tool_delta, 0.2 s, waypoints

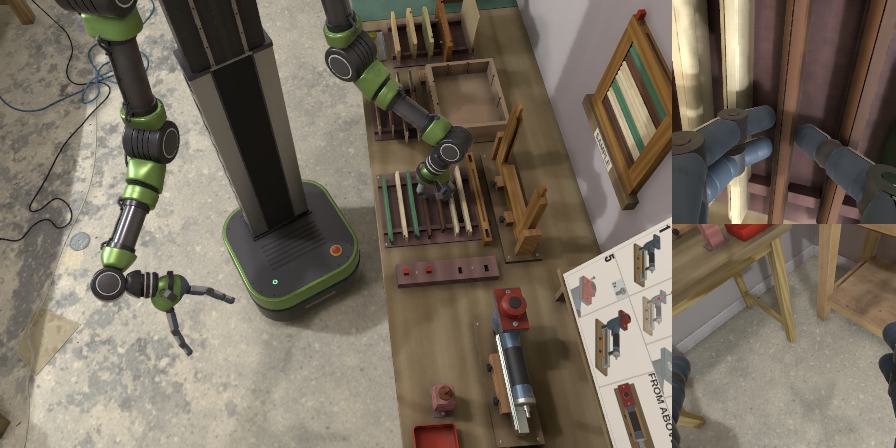R -382 1208 428, 68 56 -48, -61 6 -79, 126, tips 0 -75 146, 12 74 147, -12 74 147. L 203 1367 857, 21 98 1, -98 21 -6, 14, tips 0 16 146, 12 -14 147, -12 -15 146. Base. Camera 1395, -6 87 49, 100 7 0

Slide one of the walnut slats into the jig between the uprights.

R500500500 L500500500500500500486t500495500i500506500m500504501 B500500500
